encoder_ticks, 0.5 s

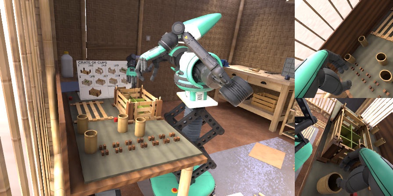R joints 81 77 -77 117 118 -68 -59, 392 -207 126, -1 2 -100, -3 100 2, 24, tips 15 28 124, 24 66 125, 6 66 126, -10 40 66, -21 39 60. L joints -22 80 70 120 89 -95 21, 386 406 335, 0 0 -100, -100 1 0, 24, tips 15 -27 125, 23 -67 125, 6 -66 125, -10 -40 66, -21 -39 59. Torso joints 241. Base. Camera 507 1180 512, -15 -93 -32, -99 14 8
2974,2925,1174,3377,3389,1278,1376,24,15,28,124,24,66,125,6,66,126,-10,40,66,-21,39,60,1794,2963,2846,3418,3057,971,2285,24,15,-27,125,23,-67,125,6,-66,125,-10,-40,66,-21,-39,59,241,0,0,2048

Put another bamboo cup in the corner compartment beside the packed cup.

2970,2924,1173,3379,3385,1284,1376,24,15,28,124,23,67,125,6,66,126,-10,40,66,-21,40,60,1794,2963,2845,3418,3057,971,2285,24,15,-27,125,23,-66,125,6,-66,125,-10,-40,66,-21,-39,59,241,0,0,2048
